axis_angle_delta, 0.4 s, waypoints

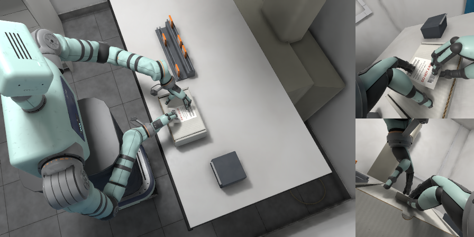R 409 0 98, 70 32 -64, 70 -11 71, 0, tips 13 33 104, 17 44 105, 3 46 105. L 444 39 102, -19 -18 -97, -85 52 7, 81, tips 12 7 104, 17 -86 105, 3 -87 105. Base. Camera 279 -446 1217, 12 35 -93, 94 -34 -1

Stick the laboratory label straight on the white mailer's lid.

right position: -0.1 0.0 0.0; rotation: -0.18 -0.97 0.14 0.2; thumb: 0.1 0.2 -0.1; index: 0.1 -0.1 0.0; middle: 0.0 -0.1 0.0
left position: -3.3 -0.9 -0.6; rotation: -0.33 -0.64 0.69 15.0; gripper: 8.1; thumb: 0.0 0.0 0.0; index: 0.0 0.0 0.0; middle: 0.1 0.1 0.0
base: 0.0 0.0 0.0
